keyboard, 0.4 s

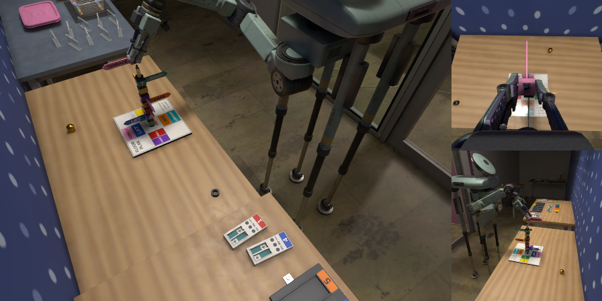R -316 583 938, -49 82 -31, -53 0 85, 31. Base. Camera 944, 0 76 65, 100 0 0

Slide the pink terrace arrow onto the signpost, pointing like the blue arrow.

> d1 f1 w7 x8
